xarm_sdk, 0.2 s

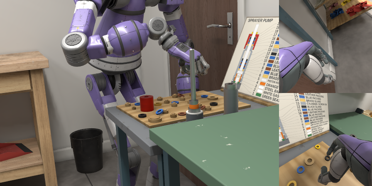R 466 -43 875, -4 32 -95, 99 17 2, 22, tips 16 21 107, 17 72 108, 6 44 74, -10 40 66. L 197 276 435, 0 0 -100, -100 1 0, 34, tips 15 -22 124, 21 -72 125, 4 -71 126, -12 -72 122. Base. Camera 1365 -990 1121, -78 59 -22, 62 78 -7
right.set_servo_cartesian([465.7, -42.8, 874.8, 178.9, -18.7, 100.0])
right.set_gripper_position(196)
right.move_thumb(16.5, 21.0, 106.7)
right.move_index(16.7, 72.4, 107.7)
right.move_middle(6.5, 43.9, 74.2)
right.move_ring(-9.8, 40.3, 65.9)
left.set_servo_cartesian([197.1, 276.5, 434.6, 180.0, 0.1, -90.3])
left.set_gripper_position(303)
left.move_thumb(15.2, -22.3, 124.4)
left.move_index(21.0, -71.8, 125.3)
left.move_middle(4.1, -71.4, 125.6)
left.move_ring(-12.4, -72.1, 121.6)
base.move(0.0, 0.0, 0.0)

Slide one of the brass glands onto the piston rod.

right.set_servo_cartesian([429.1, -14.0, 844.9, 179.4, -19.5, 99.8])
right.set_gripper_position(195)
right.move_thumb(16.6, 20.2, 106.6)
right.move_index(16.2, 71.9, 107.6)
right.move_middle(6.5, 43.9, 74.3)
right.move_ring(-9.8, 40.3, 66.0)
left.set_servo_cartesian([197.1, 276.4, 434.6, 180.0, 0.1, -90.3])
left.set_gripper_position(305)
left.move_thumb(14.8, -22.5, 124.9)
left.move_index(20.9, -71.2, 125.4)
left.move_middle(4.1, -71.5, 125.6)
left.move_ring(-12.5, -72.5, 121.7)
base.move(-0.1, 0.0, 0.0)
